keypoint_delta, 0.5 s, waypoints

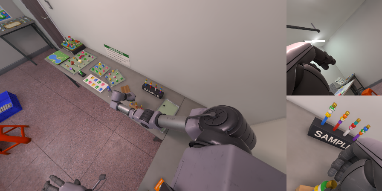R -121 819 428, 0 100 0, 81 0 58, 21, tips 15 29 124, 22 65 125, 5 65 125, -11 40 65, -27 38 59. L -378 599 -125, -77 61 19, 58 79 -19, 96, tips 15 12 123, 26 -105 124, 5 -106 125, -16 -106 122, -40 -102 103. Base. Camera 983, 0 87 50, 100 0 0

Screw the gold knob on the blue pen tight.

R497500498517501488488500513t500500500i501500500r500500501l500500500 L500500500 B500500500
